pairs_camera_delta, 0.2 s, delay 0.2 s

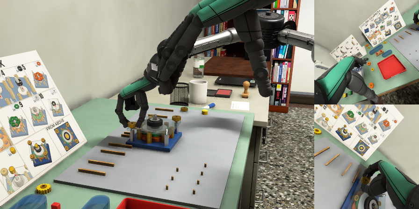R -68 50 1001, 0 96 28, -96 -8 27, 19, tips 15 30 124, 24 64 125, 6 64 125, -10 40 65, -21 39 59. L 73 -25 446, -1 96 28, 98 7 -21, 96, tips 15 12 123, 21 -106 124, 4 -106 125, -13 -107 122, -28 -104 102. Base. Camera 408, 1 -96 -28

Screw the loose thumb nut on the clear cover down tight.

R: position x=-1 y=-1 z=+0 rotation rx=-0.2 ry=+48.6 rz=+14.6 grip=-17 thumb thumb_x=+4 thumb_y=+33 thumb_z=-14 index index_x=-3 index_y=-18 index_z=-7 middle middle_x=-1 middle_y=-17 middle_z=-8 ring ring_x=+0 ring_y=+0 ring_z=-4 little little_x=+1 little_y=+1 little_z=-3 | L: position x=+0 y=+0 z=+0
